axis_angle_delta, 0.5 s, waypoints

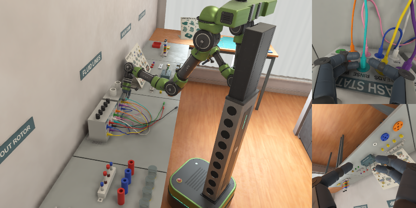R 399 -339 1087, 47 6 -88, 17 97 16, 47, tips 0 -33 130, 12 32 131, -12 31 130. L 576 345 953, 15 -8 -99, -47 87 -14, 18, tips 0 18 130, 12 -17 131, -12 -17 131. Base. Camera -547 1418 1895, 52 -67 -53, -76 -65 7

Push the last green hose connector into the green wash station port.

right position: 0.0 0.0 0.0; gripper: 4.7; thumb: 0.0 -0.1 0.0; index: 0.0 0.0 0.0; middle: 0.0 0.0 0.0
left position: -3.7 -5.8 2.5; rotation: 0.09 0.00 -1.00 21.7; gripper: 1.8; thumb: 0.0 -0.1 0.0; index: 0.0 0.0 0.0; middle: 0.0 0.0 0.0
base: 0.0 0.0 0.0
